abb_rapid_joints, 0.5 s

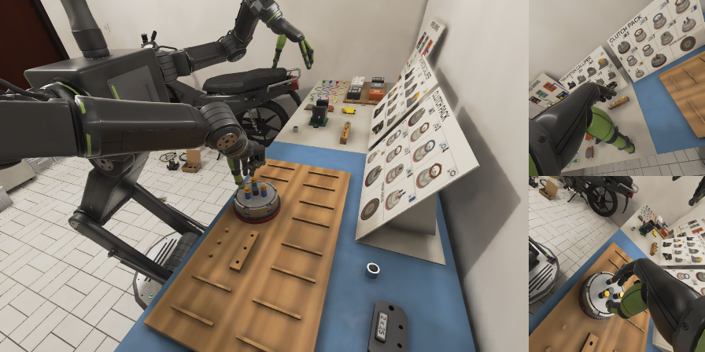R joints 114 44 -123 106 -48 43 129, 435 -109 136, 1 0 -100, 3 100 0, 37, tips 15 21 124, 24 73 125, 6 74 126, -10 40 66, -22 39 60. L joints 91 58 -56 105 73 -97 40, 495 292 317, 0 0 -100, -100 0 0, 96, tips 15 12 123, 21 -106 124, 4 -106 125, -13 -107 122, -28 -104 102. Torso joints 375. Base. Camera 624 -566 505, -23 77 -60, 97 24 -7
T_ROB_R: MoveAbsJ [114.5,44.4,-122.9,105.5,-47.6,42.6,128.8], vmax, fine, tool0;
T_ROB_R: g_MoveTo 37.0;
T_ROB_R: Set_thumb [15.4,21.1,124.2];
T_ROB_R: Set_index [24.0,72.7,125.3];
T_ROB_R: Set_middle [6.1,73.5,125.7];
T_ROB_R: Set_ring [-9.9,40.0,65.8];
T_ROB_R: Set_little [-21.6,39.2,59.6];
T_ROB_L: MoveAbsJ [91.3,58.5,-55.9,105.4,73.4,-97.1,40.5], vmax, fine, tool0;
T_ROB_L: g_MoveTo 96.0;
T_ROB_L: Set_thumb [15.1,12.0,123.1];
T_ROB_L: Set_index [21.1,-105.6,124.2];
T_ROB_L: Set_middle [4.0,-106.2,125.3];
T_ROB_L: Set_ring [-12.5,-106.9,121.5];
T_ROB_L: Set_little [-28.1,-104.4,102.2];
Set_torso [375.2];
Set_base [0.0,0.0,0.0];

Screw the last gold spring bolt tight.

T_ROB_R: MoveAbsJ [119.5,44.9,-120.3,104.7,-44.6,48.6,130.8], vmax, fine, tool0;
T_ROB_R: g_MoveTo 36.8;
T_ROB_R: Set_thumb [15.2,21.3,124.2];
T_ROB_R: Set_index [24.1,72.7,125.3];
T_ROB_R: Set_middle [6.2,72.4,125.7];
T_ROB_R: Set_ring [-9.9,39.9,65.8];
T_ROB_R: Set_little [-21.1,39.6,59.4];
